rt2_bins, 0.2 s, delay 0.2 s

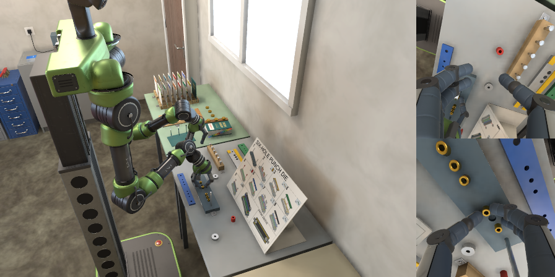R 405 -65 857, 2 2 -100, -90 43 -1, 17, tips 0 -12 146, 12 14 145, -12 30 147. L 432 112 981, 0 0 -100, 95 31 0, 38, tips 0 28 146, 12 -27 147, -12 -28 147. Base. Camera 104 -1169 1935, 24 78 -57, 95 -30 -2

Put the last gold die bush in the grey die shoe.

0 121 115 146 128 128 132 169 128 127 128 128 129 128 128 125 128 128 128 128 128 128 128 178 128 128 128 128 128 128 128 128 128 128 128 128
